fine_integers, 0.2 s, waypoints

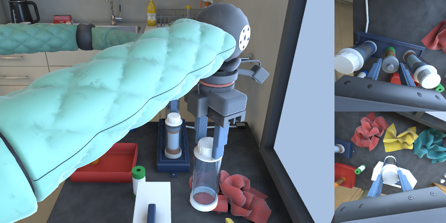R 864 -249 1104, -1 0 -100, 44 -90 -1, 41. L 848 193 936, 0 0 -100, -9 -100 0, 46. Camera 743 -679 1416, 8 87 -48, 100 -9 0
86350,-24942,110357,-30580,-7012,79,4067,84761,19331,93624,-31377,1480,66,4551

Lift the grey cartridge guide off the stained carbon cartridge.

86325,-24936,110411,-30575,-7014,72,3081,83916,19703,95159,-31380,1475,54,3567
